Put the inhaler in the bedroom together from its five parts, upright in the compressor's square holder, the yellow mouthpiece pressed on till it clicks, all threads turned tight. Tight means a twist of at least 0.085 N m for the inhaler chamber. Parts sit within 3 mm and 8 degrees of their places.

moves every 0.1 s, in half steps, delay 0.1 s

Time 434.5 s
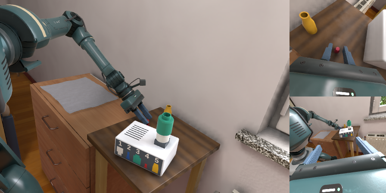C527 R461563283528517594596504471110e388601244 L520625440570567475466500406033e429545486

hold
hold
hold
hold
L501488496
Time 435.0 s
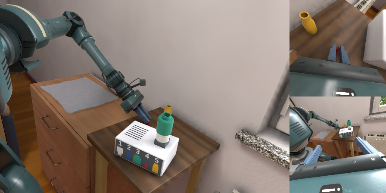C527 R461563283528517594596504471110e388601244 L520625440570567475466500406012e429545486

L502466489500500500497
L505440473
L508416454
L513404440502500501500
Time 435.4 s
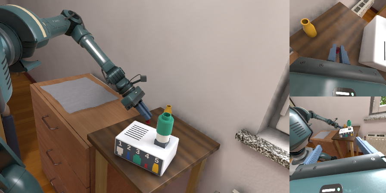C527 R461563283528517594596504471110e388601244 L520618437570567475466500406011e427544486

L513402430
L514406422
L515408421
L517414417
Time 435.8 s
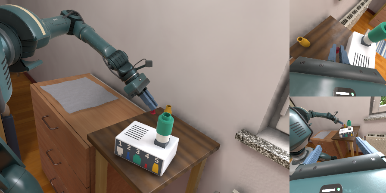C527 R461563283528517594596504471110e388601244 L523598423569568475466501406011e430544486

L518416412502500501500
L519424408e595506466
L518434402e602496456
L515456412
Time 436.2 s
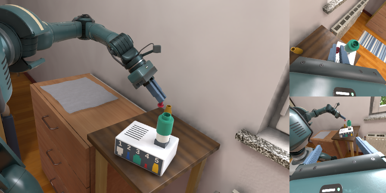C527 R461563283528517594596504471110e388601244 L526580404569568476466501406011e447547480

L512482431
L508496457
L503502481
hold
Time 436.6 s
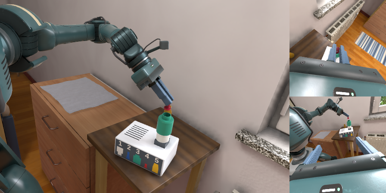C527 R461563283528517594596504471110e388601244 L529574389569568476466501406011e462546471

L502502501500502500500
hold
L500500500
L500506500
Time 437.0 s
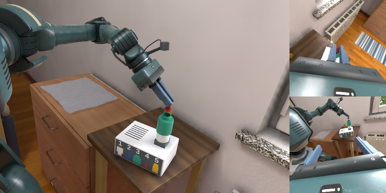C527 R461563283528517594596504471110e388601244 L529574389569568475465501406011e462546471

L500518497498500499500
L500526497
L500524497
L500520500
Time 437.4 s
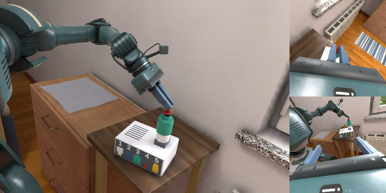C527 R461563283528517594596504471110e388601244 L529578388569568475465501406011e462548471

L500520500
L500516500
hold
hold
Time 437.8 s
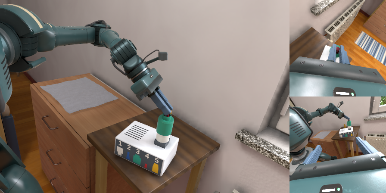C527 R461563283528517594596504471110e388601244 L529581388569568475465501406011e462549471

L500504500
hold
L500502500500500500540
L500502500500500500540
L500498500500500500540
L500492500500500500534
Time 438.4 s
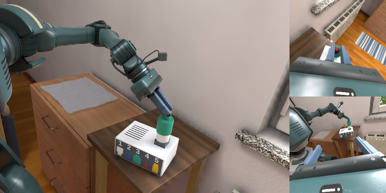C527 R461563283528517594596504471110e388601244 L529582388569567475465501406022e462549471

L495482506
L484472515
L478476541
L480494575
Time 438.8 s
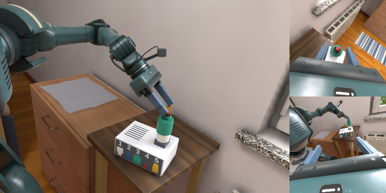C527 R461563283528517594596504471110e388601244 L527578390569567475465501406056e460548473

L489518599502494501500
L501540606500486503500
L512554605500476503500
L516560604502470501500
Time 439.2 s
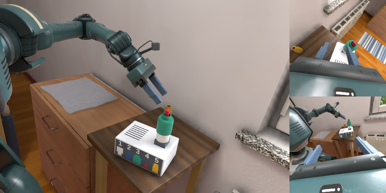C527 R461563283528517594596504471110e388601244 L525581409570568478470501405056e443546482

L519564604502466501500
L520566599500462500500
L521568598500462500500
L524568595501464498500
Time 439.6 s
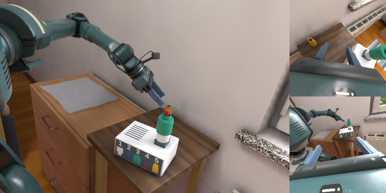C527 R461563283528517594596504471110e388601244 L529595431572569496494500400056e436546484

L525570593501466498500
L525570588500470497500
L520560575500476497500
L514544554500486497500
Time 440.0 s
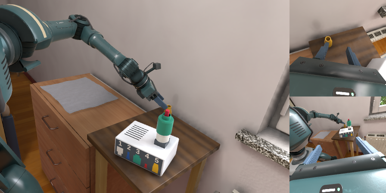C527 R461563283528517594596504471110e388601244 L534609451572568514519500402056e437548484

L511526530501492498500
L505510512
hold
L500500500
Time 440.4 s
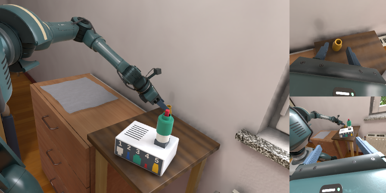C527 R461563283528517594596504471110e388601244 L537616458571567520526500404056e438549483

hold
L504508501
L516522503
L524536505e526512491
L528542508e532512488
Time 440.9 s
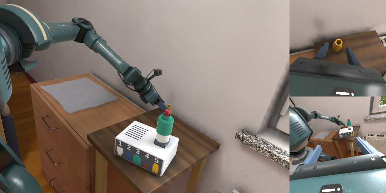C527 R461563283528517594596504471110e388601244 L539619459571567520526500404056e442551482

L526538507
L519532506
L510520504
hold
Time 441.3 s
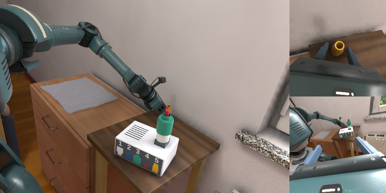C527 R461563283528517594596504471110e388601244 L544626460571567520526500404056e446553480

hold
L500500500
hold
L500500500500500500471
hold
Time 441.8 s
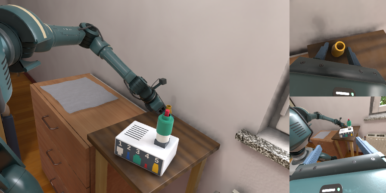C527 R461563283528517594596504471110e388601244 L544627460571567520526500404056e447554480

L500500500
hold
hold
hold
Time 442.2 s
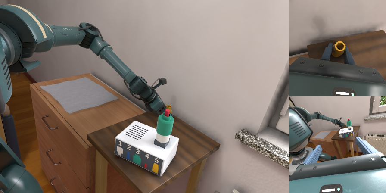C527 R461563283528517594596504471110e388601244 L544627460571567520526500404034e447554480

L500488494500502500500
L497466482500502500490
L493442462500504500500
L490422438500508500500
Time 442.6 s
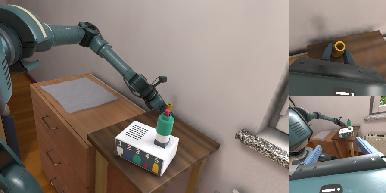C527 R461563283528517594596504471110e388601244 L544622458572567519525500403034e446553480

L486414419499512502500
L483412409499514502500
L483416403500514500500
L483420401500514500500
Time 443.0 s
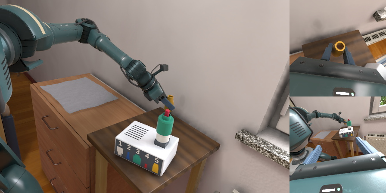C527 R461563283528517594596504471110e388601244 L540604440573567512517500401034e444550481

L483422401499516502500
L481422399499518502500e540486481
L481424399498516499500e545484478
L481426396498514499500e556490466
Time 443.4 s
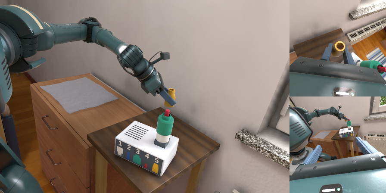C527 R461563283528517594596504471110e388601244 L536587419574568503505500400034e451548478

L481432394500514500500e565494458
L481438394500512500500e570488452
L482454408498508499500e562488453
L486478430500506500500
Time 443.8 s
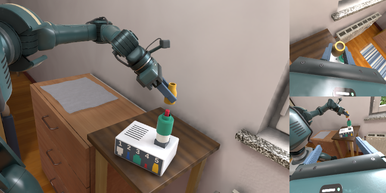C527 R461563283528517594596504471110e388600244 L532573396574567496495500400034e464546470

L491496458
L499500483
hold
hold
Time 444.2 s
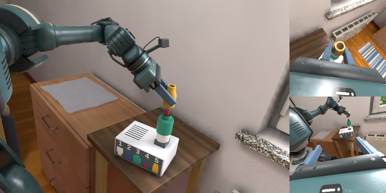C527 R461563283528517594596504471110e388601244 L530571389574567495494500400034e471545464

hold
L499518502
L499532502501500498500
L500538500
L500536500
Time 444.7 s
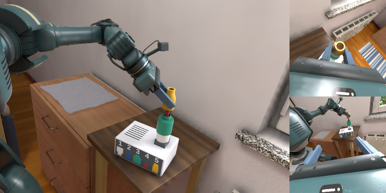C527 R461563283528517594596504471110e388601244 L530575389574567495493500400034e471546464

L500530500
L500520500
L500520500
L500524500502500501500
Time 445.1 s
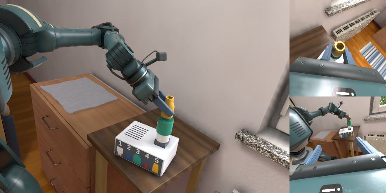C527 R461563283528517594596504471110e388601244 L530581389574567495494500400034e470549464

L499532502
L499540502
L499548502
L499556502
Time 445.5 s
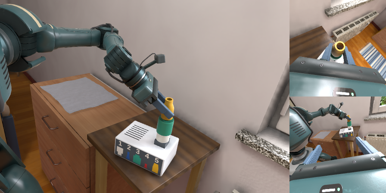C527 R461563283528517594596504471110e388601244 L530582389576564495494500400034e470550464

L499556502
L500550503
L502534501e502498501
L502518501
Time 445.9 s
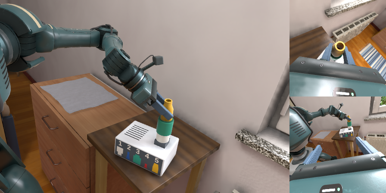C527 R460563283528517594596504471110e388601244 L530583389577563495494501400034e470551464

L502504501
L499496502
L499494502
hold
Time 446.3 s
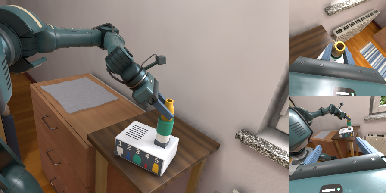C527 R461563283528517594596504471110e388601244 L530583389575566496494501400034e470550464

hold
hold
L497504500
L499510502
hold
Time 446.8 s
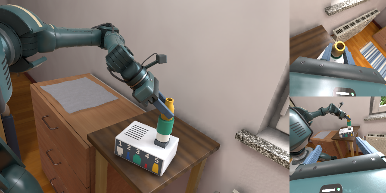C527 R461563283528517594596504471110e388601244 L530583389574567496494501400034e470549464

L500506500
hold
hold
L499504502499500502526
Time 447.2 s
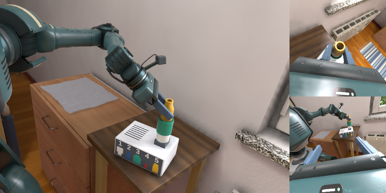C527 R461563283528517594596504471110e388601244 L530583389575567496494501400034e470550464

L499502502
L500498500
L500488500
L492476501
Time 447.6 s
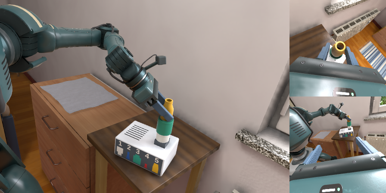C527 R461563283528517594596504471110e388601244 L530583389574567495493500400052e470550464

L483462501
L470444504
L464428508
L456428517
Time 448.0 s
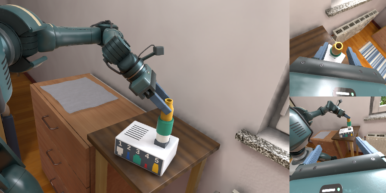C527 R461563283528517594596504471110e388601244 L527575389574567495493500400060e470547465

L457434526e475466520
L463448524
L476462516
L489480506
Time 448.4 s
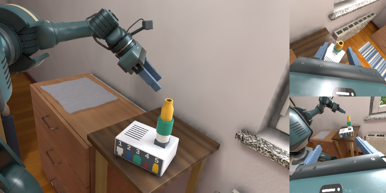C527 R461563283528517594596504471110e388600244 L518561394574567495493500400060e465540469

hold
hold
hold
hold
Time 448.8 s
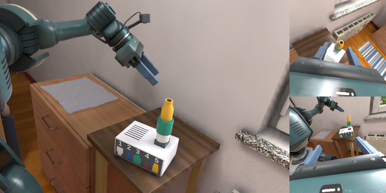C527 R461563283528517594596504471110e388600244 L516558395574567495493500400060e464539470

hold
hold
hold
hold
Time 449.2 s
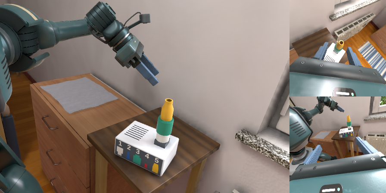C527 R461563283528517594596504471110e388600244 L516558395574567495494500400060e464539469

hold
hold
hold
hold
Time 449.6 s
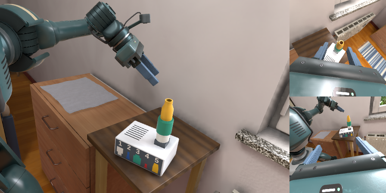C527 R461563283528517594596504471110e388600244 L516559395574567495494500400060e464539469

done
